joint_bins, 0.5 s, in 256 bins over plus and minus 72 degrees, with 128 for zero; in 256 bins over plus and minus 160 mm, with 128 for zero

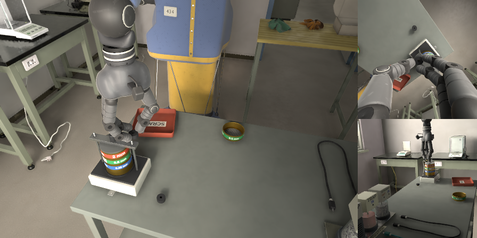R joints 130 -1 -139 77 -49 49 -143, 891 51 194, 0 0 -100, 66 -75 0, 8, tips 0 -17 176, 15 20 178, -15 8 174. Torso joints 457. Base. Camera 1289 267 580, -75 -19 -63, -23 97 -1

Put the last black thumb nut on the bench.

116 128 149 119 102 116 211 0 128 129 128 128 127 128 128 127 128 128 128 128 128
